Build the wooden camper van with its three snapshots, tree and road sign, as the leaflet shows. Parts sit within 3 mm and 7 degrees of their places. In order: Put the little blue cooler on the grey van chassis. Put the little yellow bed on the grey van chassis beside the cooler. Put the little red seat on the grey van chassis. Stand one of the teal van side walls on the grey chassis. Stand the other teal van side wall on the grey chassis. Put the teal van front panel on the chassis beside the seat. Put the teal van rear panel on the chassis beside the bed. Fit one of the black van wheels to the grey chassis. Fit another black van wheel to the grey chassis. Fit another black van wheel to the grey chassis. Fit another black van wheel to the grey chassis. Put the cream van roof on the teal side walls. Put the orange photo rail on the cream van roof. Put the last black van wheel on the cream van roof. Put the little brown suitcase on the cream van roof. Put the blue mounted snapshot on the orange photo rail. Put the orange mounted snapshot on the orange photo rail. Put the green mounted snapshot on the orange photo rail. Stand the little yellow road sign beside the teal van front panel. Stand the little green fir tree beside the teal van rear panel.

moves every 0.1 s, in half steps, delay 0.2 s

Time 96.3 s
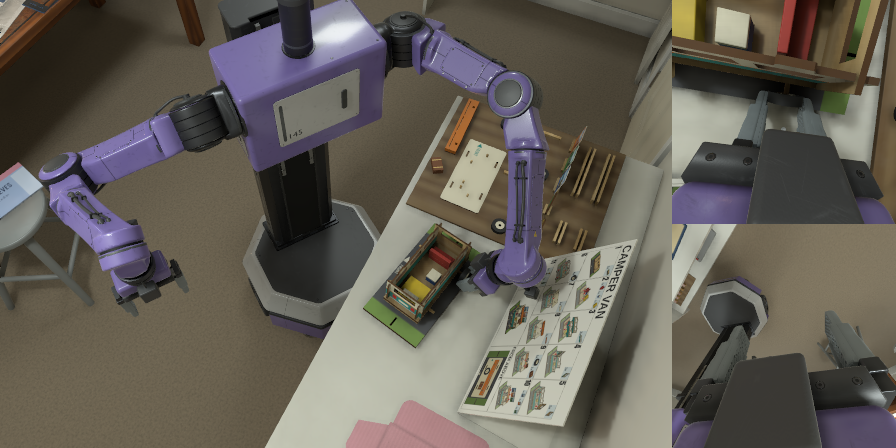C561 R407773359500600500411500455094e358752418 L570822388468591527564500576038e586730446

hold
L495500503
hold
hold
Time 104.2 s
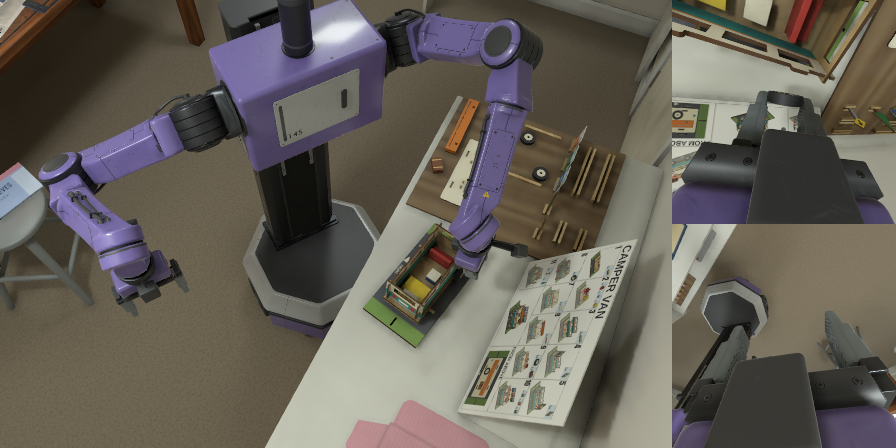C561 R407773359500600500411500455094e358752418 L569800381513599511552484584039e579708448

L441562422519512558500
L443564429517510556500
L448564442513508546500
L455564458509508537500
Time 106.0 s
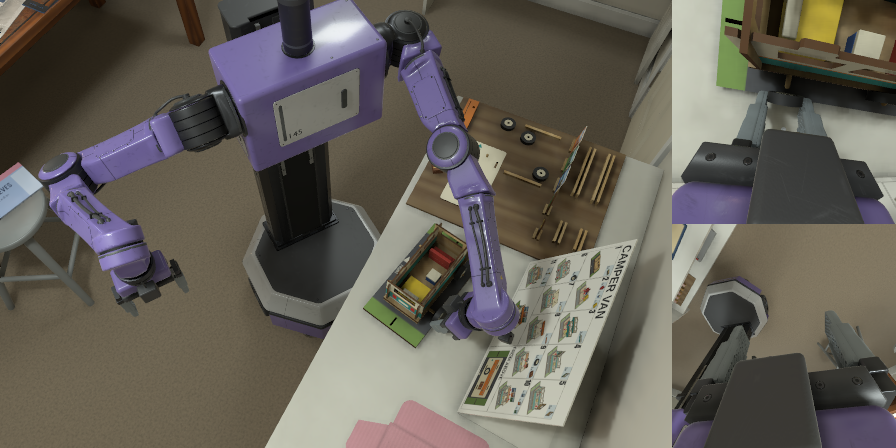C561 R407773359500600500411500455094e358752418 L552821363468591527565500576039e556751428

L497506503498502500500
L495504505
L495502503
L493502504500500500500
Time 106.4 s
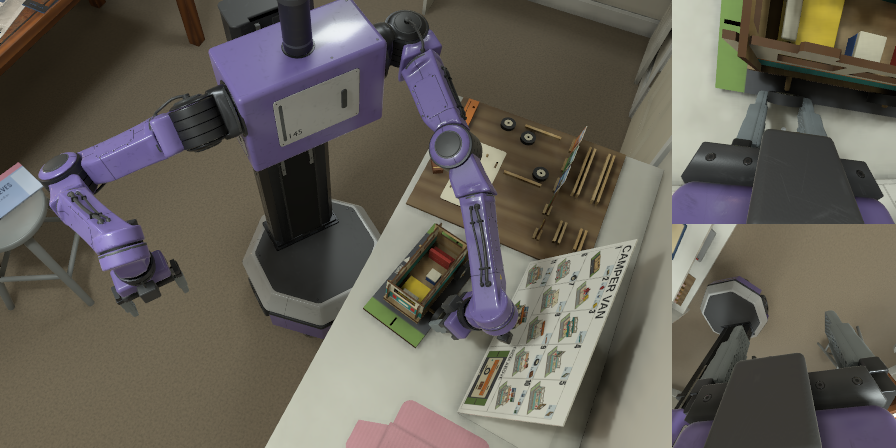C561 R407773359500600500411500455094e358752418 L552822363468591527565500576039e558750428

L495502505
L497502505
L497502505
L494500507
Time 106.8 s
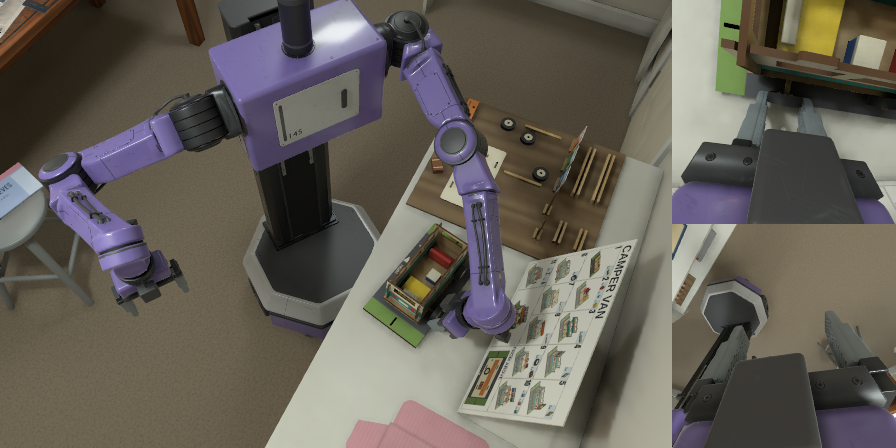C561 R407773359500600500411500455094e358752418 L551822364468591527565500576039e561748429

L492500508
L489500510
L489500510
L490500508
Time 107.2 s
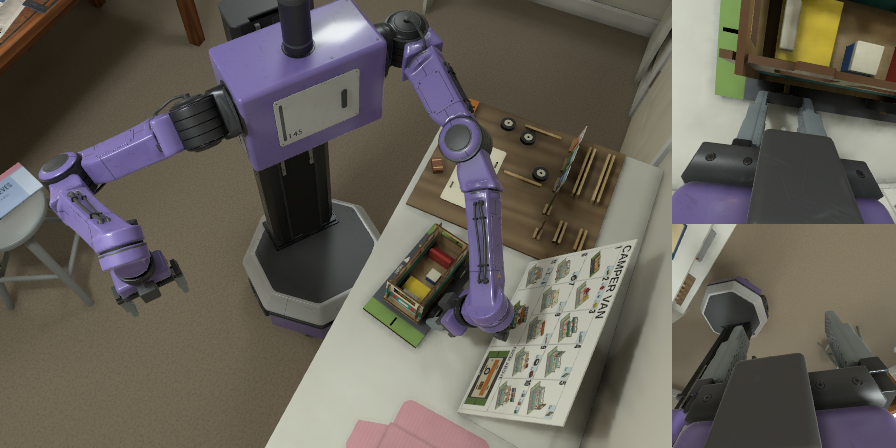C561 R407773359500600500411500455094e358752418 L550822365468591527565500576039e562746429

L492500506
hold
hold
hold
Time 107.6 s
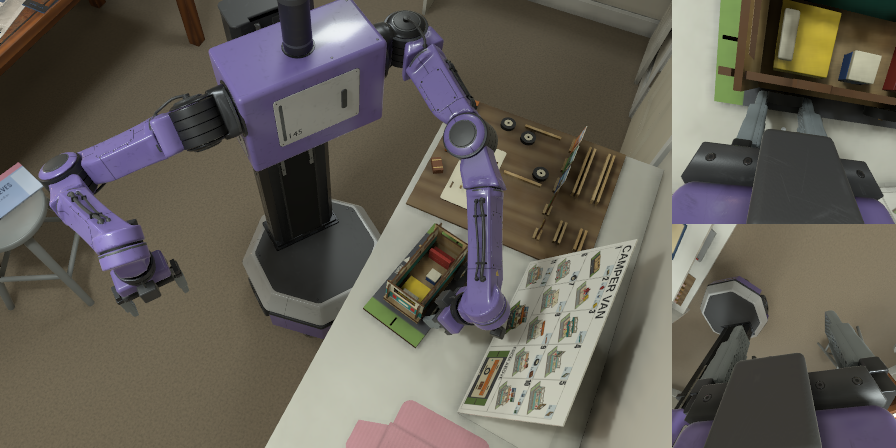C561 R407773359500600500411500455094e358752418 L549822366468591527565500576039e565744430

hold
L500500500500500500512
hold
hold
hold
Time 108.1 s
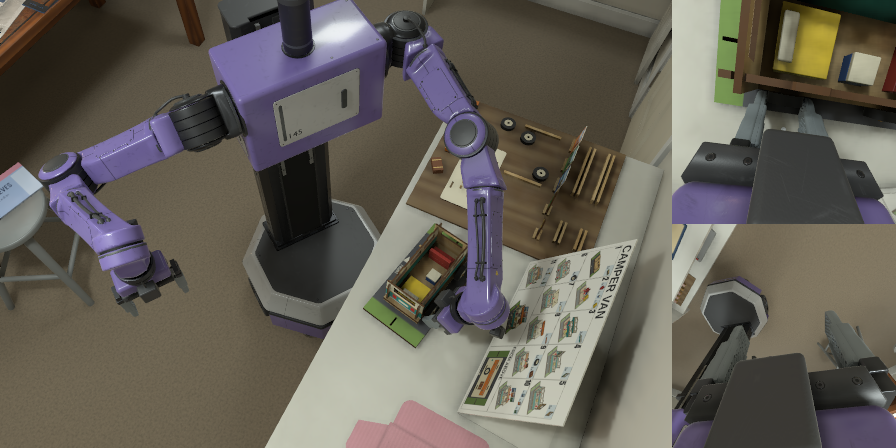C561 R407773359500600500411500455094e358752418 L549822366468591527565500576051e565744430

L502494499
L505488497
L508470492
L513450487
L518422486
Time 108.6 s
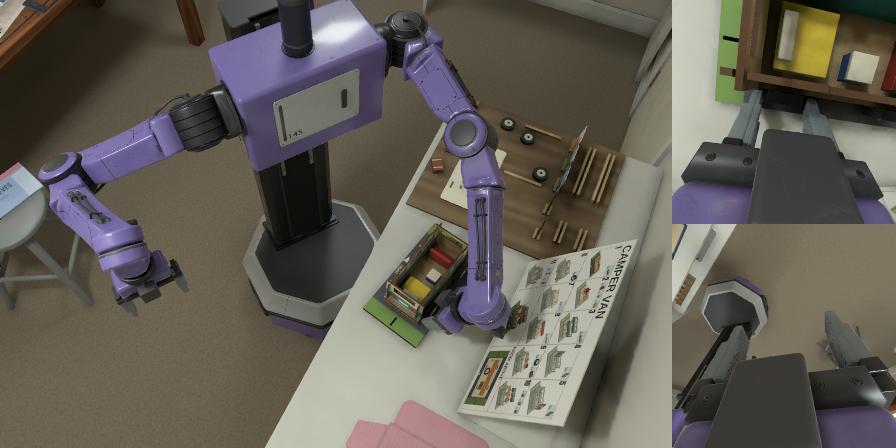C561 R407773359500600500411500455094e358752418 L549821366468591527565500576051e565744430

L518398486
L515382489
L508376494
L504390499
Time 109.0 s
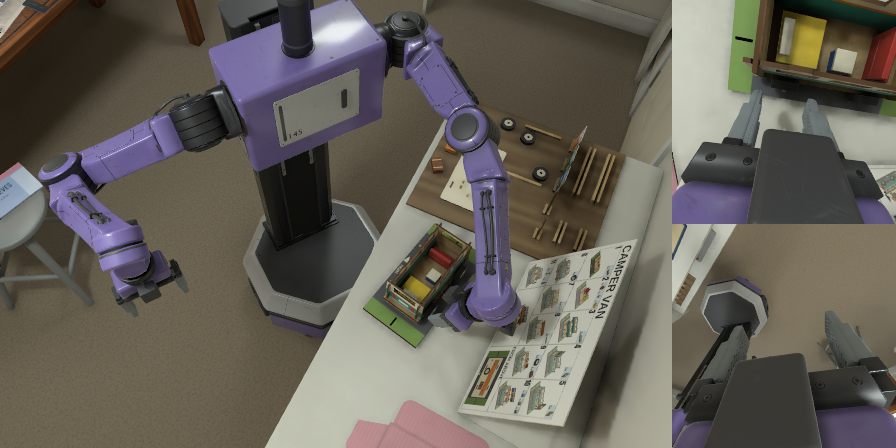C561 R407773359500600500411500455094e358752418 L552807363468591527565500576051e565737430

L500414500
L502444500
hold
hold
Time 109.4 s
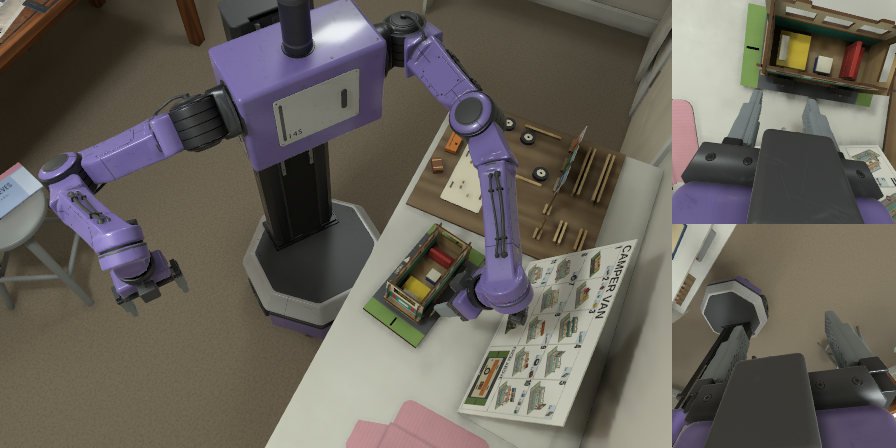C561 R407773359500600500411500455094e358752418 L552791363468591527565500576051e566729431

hold
hold
L500500502 B500500501
B500500510
B500500526
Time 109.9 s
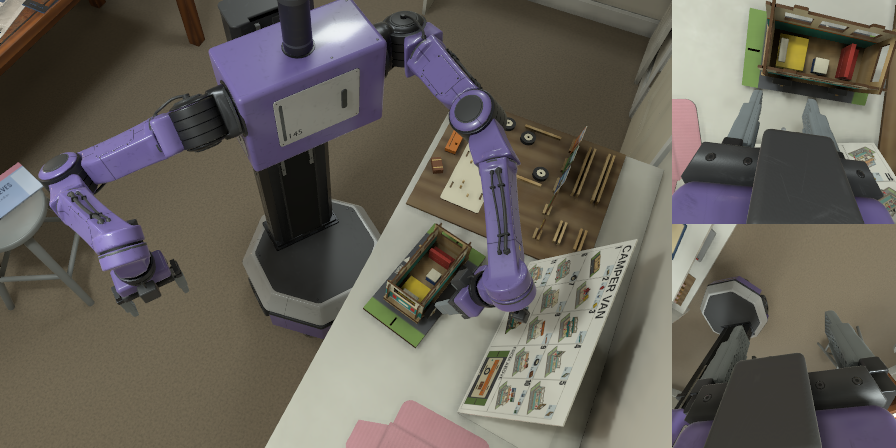C561 R407773359500600500411500455094e358752418 L552790363468591527565500576051e566729431

L504500501 B500500545
R506498499 B500500559
B500500566
L503500503 B500500566
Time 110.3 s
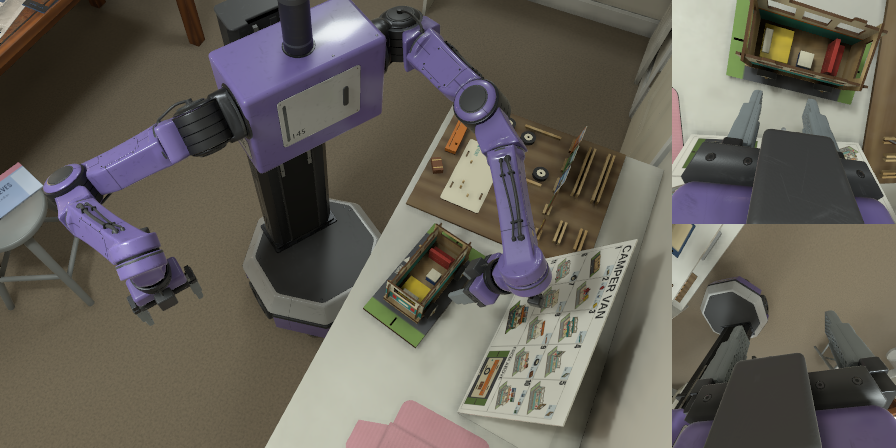C561 R421773353500600500416500445094e366752406 L565790372466591524556500583051e571729442

R502500500 B500500558
B500500545
R498500500 B500500527
R496500499 L497500497
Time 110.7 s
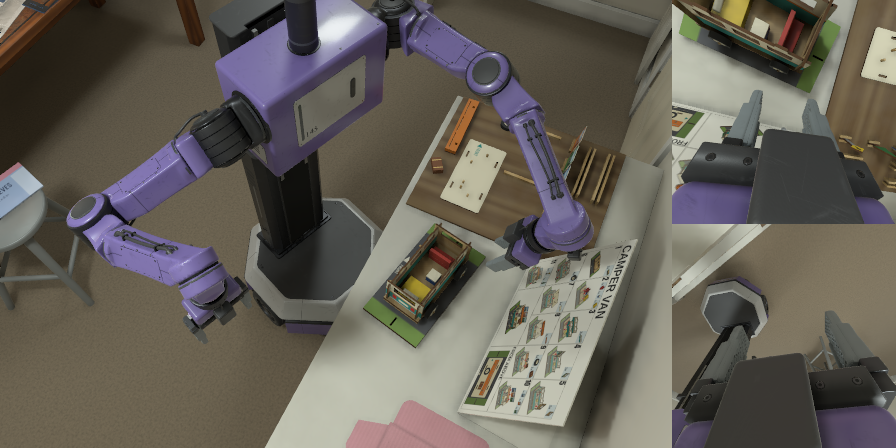C561 R444773346500600500426500432094e380752389 L583790390462591517542500591051e577729459

R494500501 L495500497
hold
hold
hold
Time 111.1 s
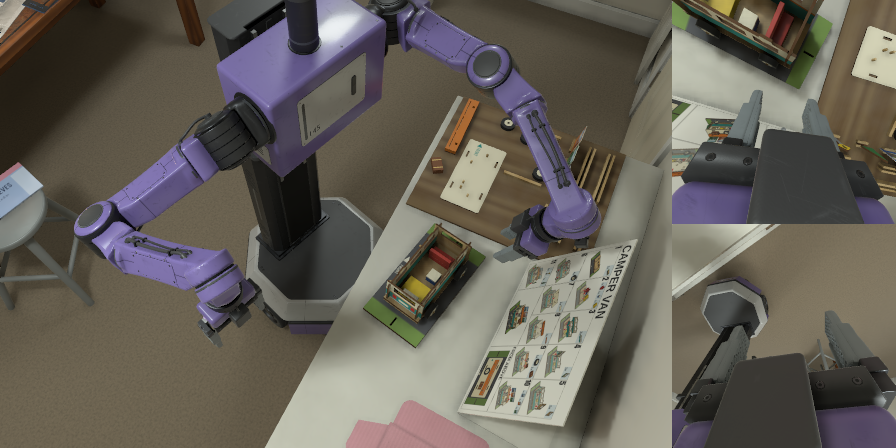C561 R446773345500600500428500431094e382752387 L584790391462591517540500592051e577729461

hold
L503502513504494499509
L507504529511486497500
L515508557523472491500
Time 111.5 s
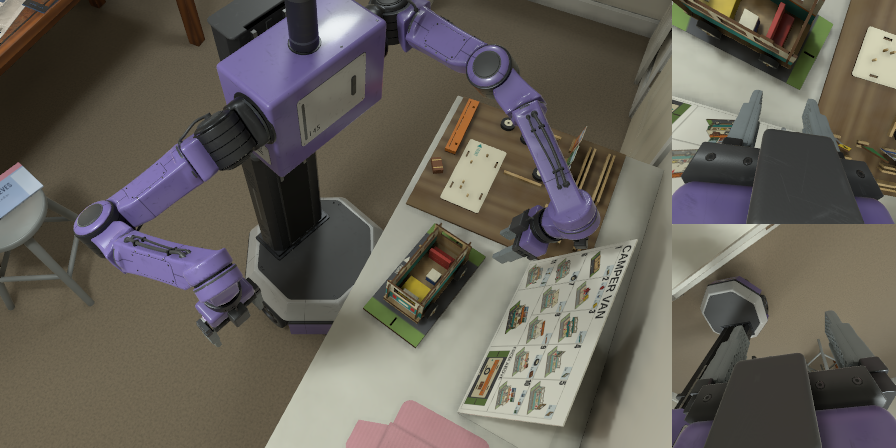C561 R446773346500600500428500431094e382752388 L584790392462591517540500592060e577729461

L524512586534458486500
L532516615546444480500
L537518637553436476500
L538520649558430471500
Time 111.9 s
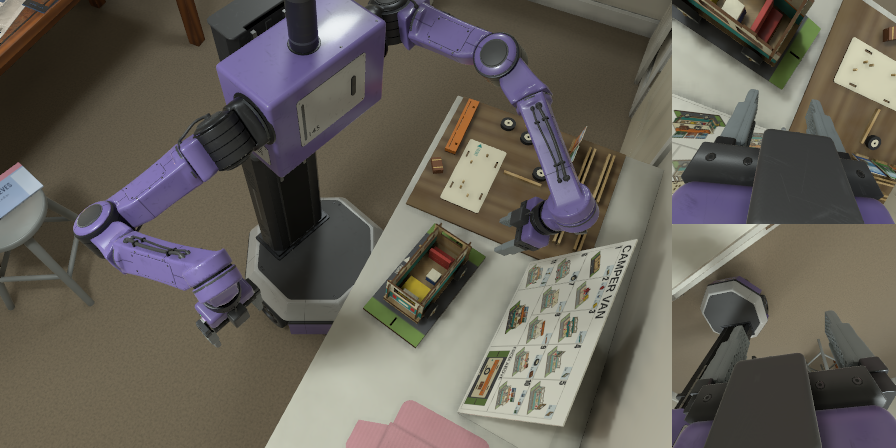C561 R446773346500600500428500431094e382752388 L587792403464590524521483596060e583723468

L541520654559428467500
L540520656560428463500
L542520656559428459500e512454552
L540520656558430456500
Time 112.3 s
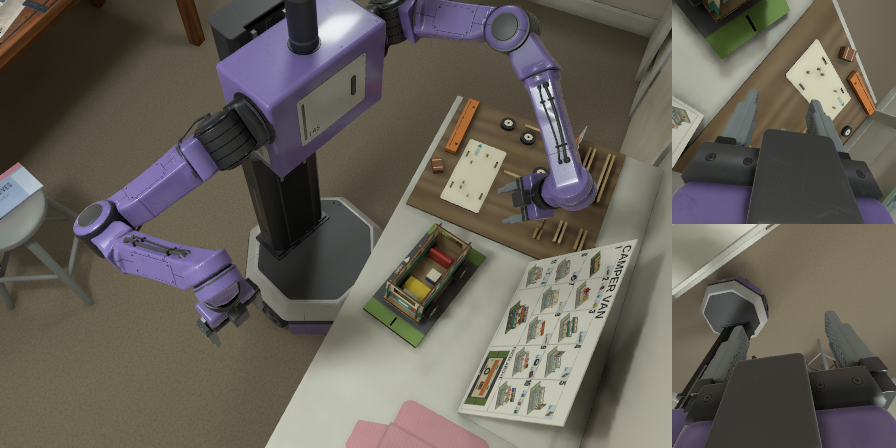C561 R446773346500600500428500431094e382752388 L593795426467586538479454586060e587714478

L543518654559432453500
L543518654557432450500
L543518654556434448500
L541518654555436443500
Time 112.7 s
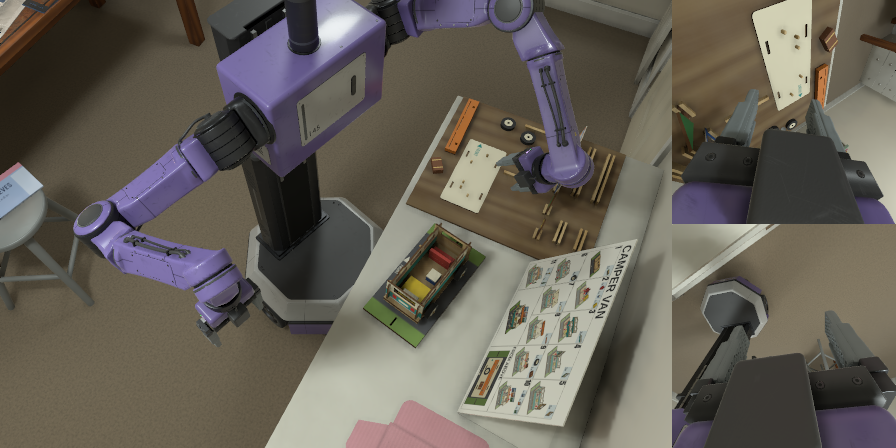C561 R446773346500600500428500431094e382752388 L600799451470580552439442554060e588707485

L541518654555438441500
L543516654554442437500e488482497
L543518652552444437500e492492492
L541520644550448436500e493500486
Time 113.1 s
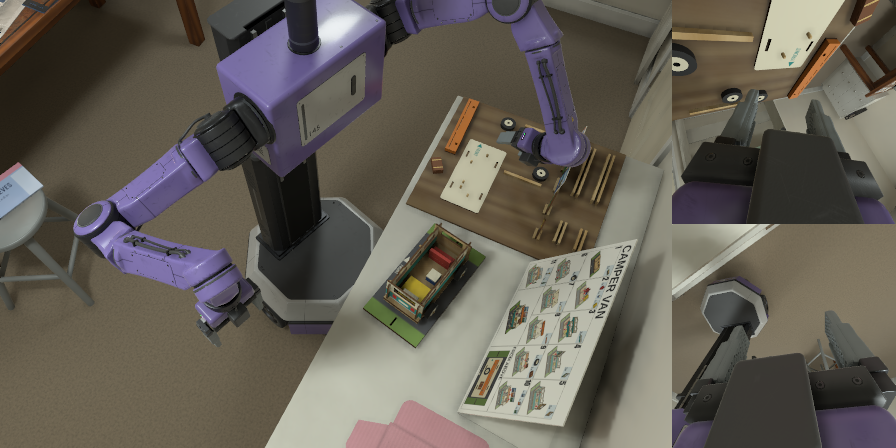C561 R446773346500600500428500431094e382752388 L606802475473572564411456511060e586702487

L538524633545454441500
L530526606537464449500
L524528580528476461500
L515528547516486475500
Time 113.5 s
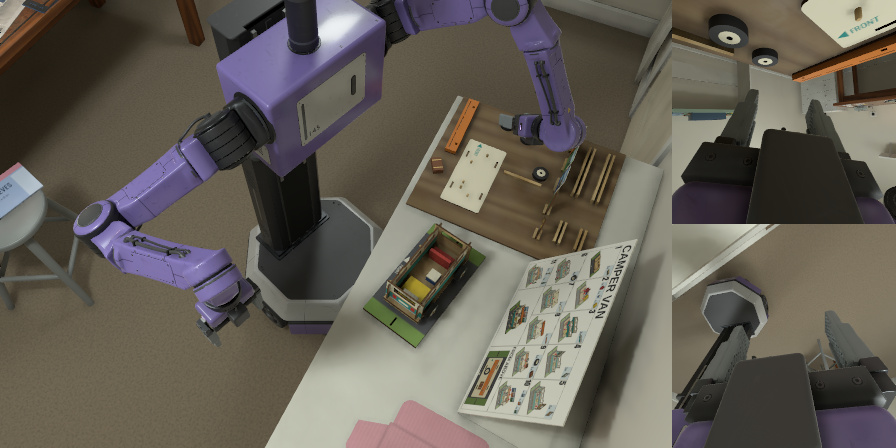C561 R446773346500600500428500431094e382752388 L611805496476562574403488478060e585703485

L508524525509494488500
L504516509
hold
hold
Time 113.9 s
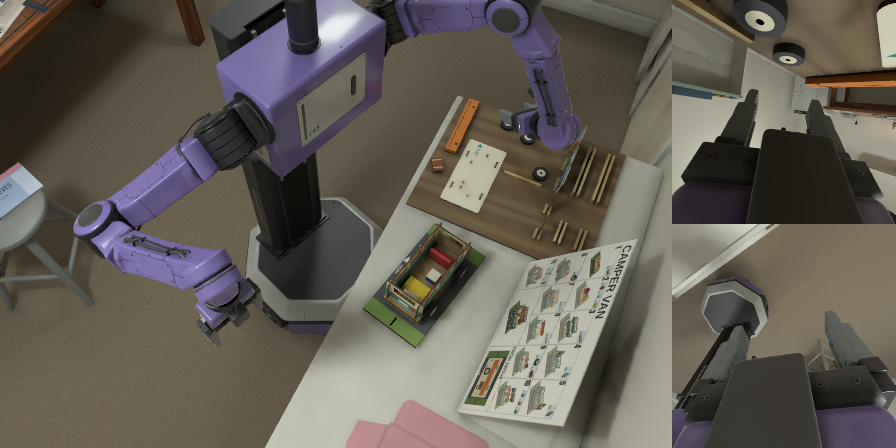C561 R446773346500600500428500431094e382752388 L613809502477559578404500472060e586707482

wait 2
L500506502
L499512504
L499524506
L500532508
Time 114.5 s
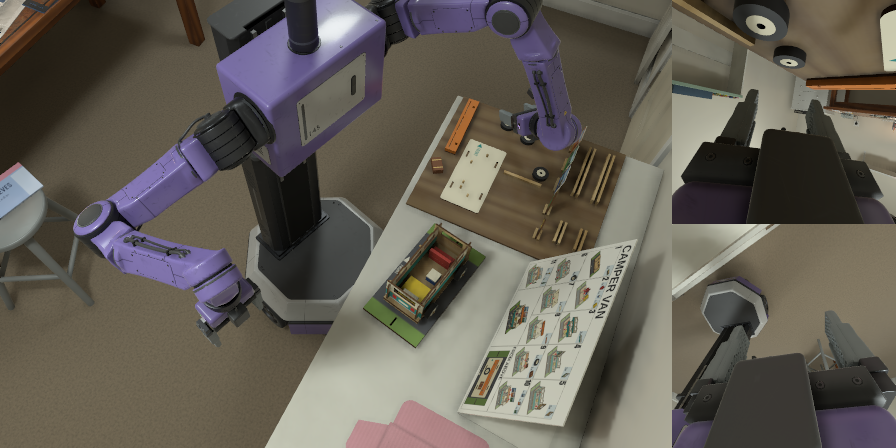C561 R446773346500600500428500431094e382752388 L613810502477559578404500472060e586707482

L500542510
L499546512
L497544512
L498540510
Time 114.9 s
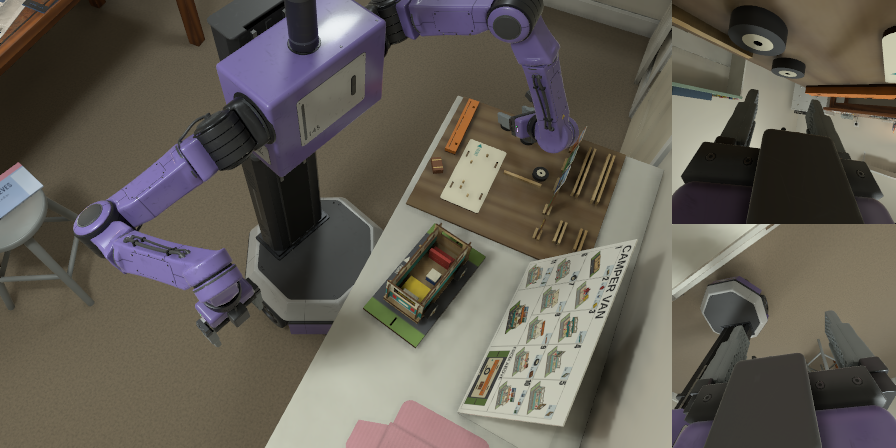C561 R446773346500600500428500431094e382752388 L613814504477559578404500472060e587710481

L496530507
L499520504
L499512504
L500506502500500500460
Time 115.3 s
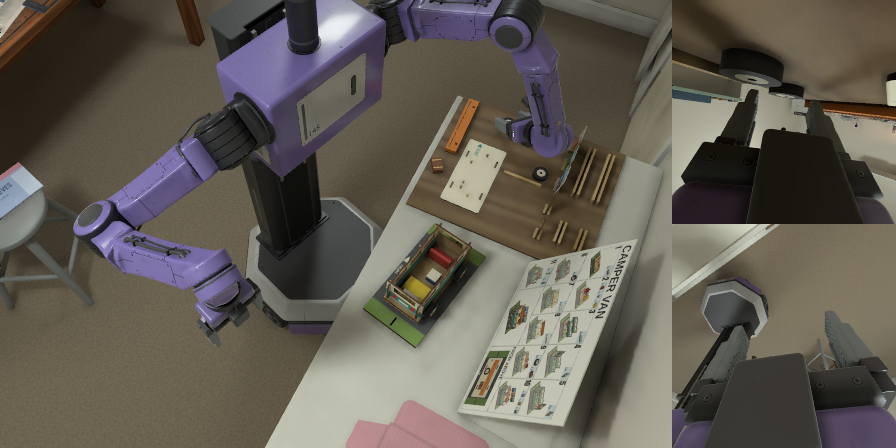C561 R446773346500600500428500431094e382752388 L613821505477558578404500472060e589716480

L500502500500500500460
L500500500500500500460
L500500500500500500490
L500500500500500500490
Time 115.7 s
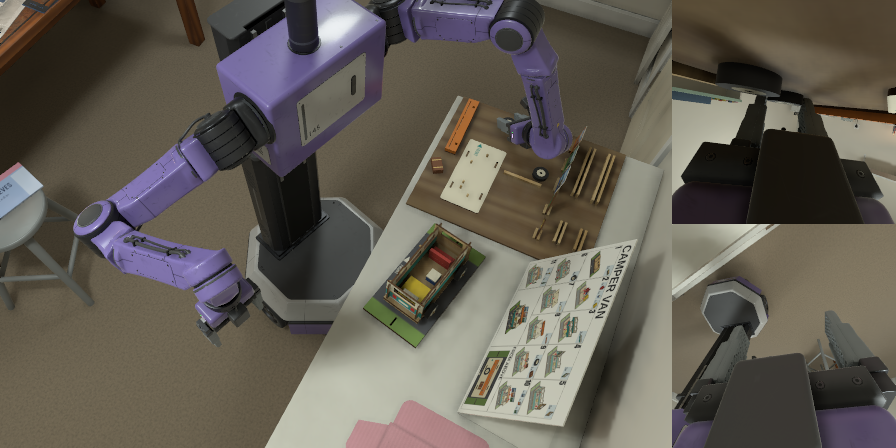C561 R446773346500600500428500431094e382752388 L613822505477558578404500472039e589716480

L500500500500500500490
Le505498512
Le520500538
Le534504570
Le542512590
Le543520603
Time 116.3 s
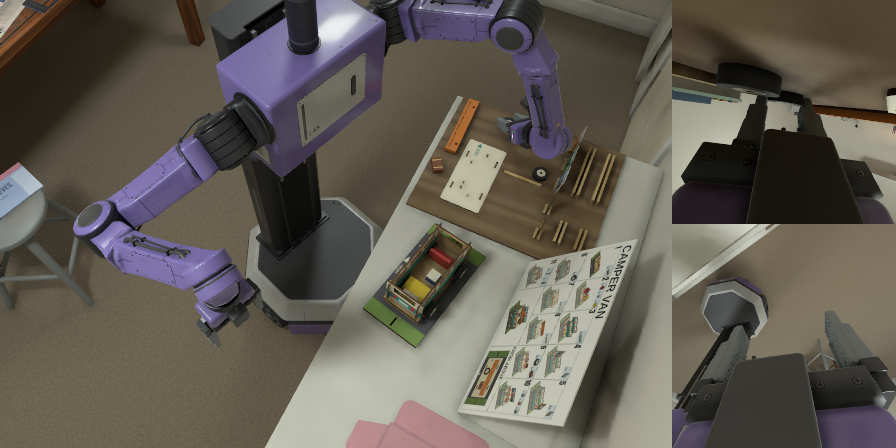C561 R446773345500600500428500431094e382752388 L613822505477558578404500472039e592716485

Le539530604
L500500500e535540603
Le527546599
Le522554594
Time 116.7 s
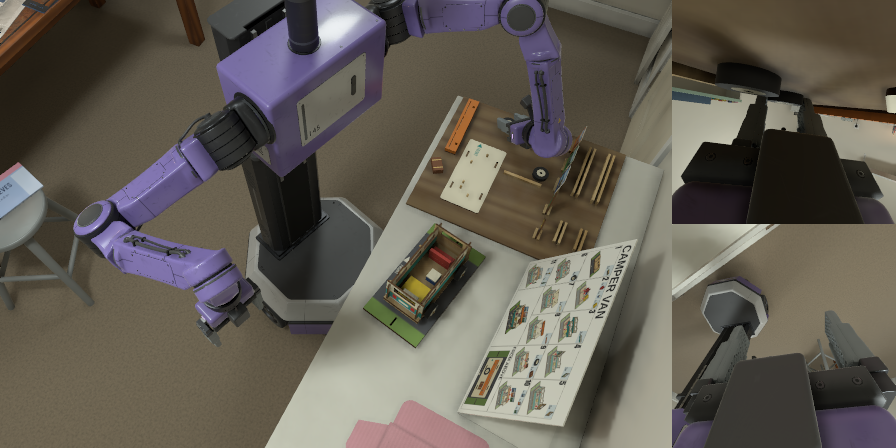C561 R446773346500600500428500431094e382752388 L613822505477559578404500472039e598721501

Le516558588
Le510558579
L501494502e504540561
L501486502e500520541
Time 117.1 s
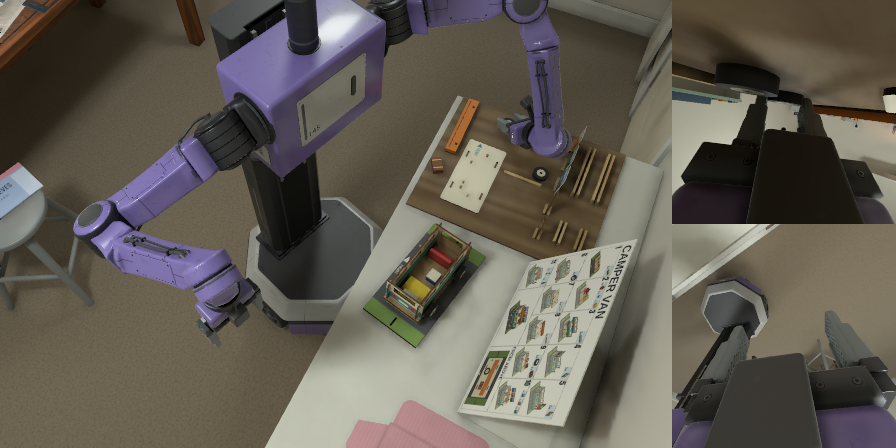C561 R446773346500600500428500431094e382752388 L612822505477559578404500472039e601729515

L495474495497498497500e498494526
L485466484493498494500e496480524
L468462463485496486500
L450464443479496478500
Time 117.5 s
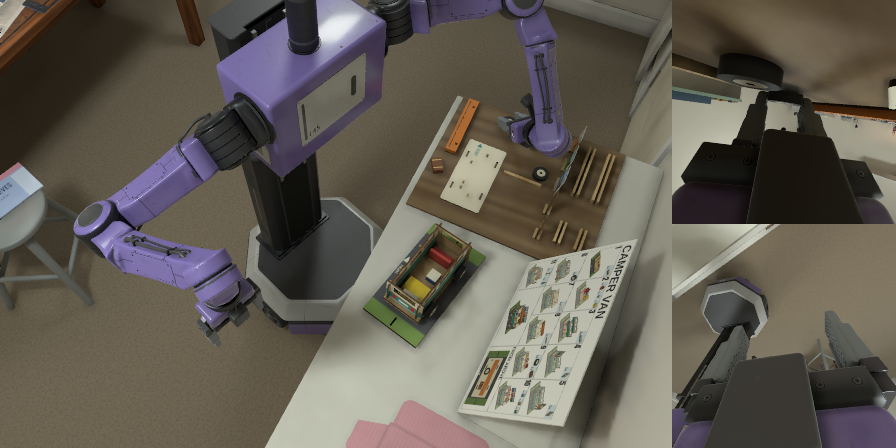C561 R446773346500600500428500431094e382752388 L612820505477560577404500472039e601731521

L429472419468494472500
L415482401461492466500e492472515
L404488388456488462500e494478507
L401490383452486462500e496484499
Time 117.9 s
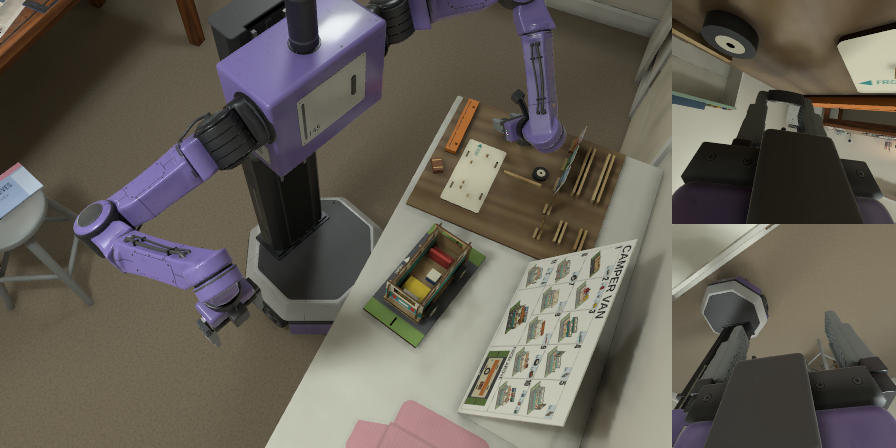C561 R446773346500600500428500431094e382752388 L606815498483569570405507470039e600726524

L399492381449486463500e498482483
L400494379449486465500e500482467
L398496378448486467500e500480451
L398500377448486467500e500480434
